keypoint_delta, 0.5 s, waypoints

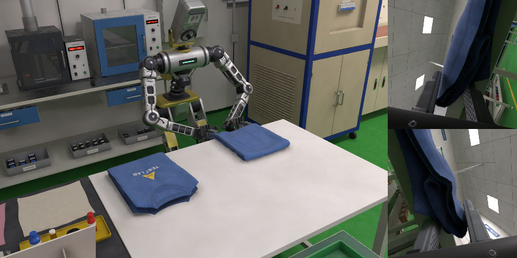R 86 853 1688, 45 -34 -82, -17 -94 30, 32. L 275 860 1792, 45 -34 -82, 17 94 -30, 32. Base. Camera 854, -1 43 90, 100 3 0

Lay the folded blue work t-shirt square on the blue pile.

R501500498 L501497498 B500500500
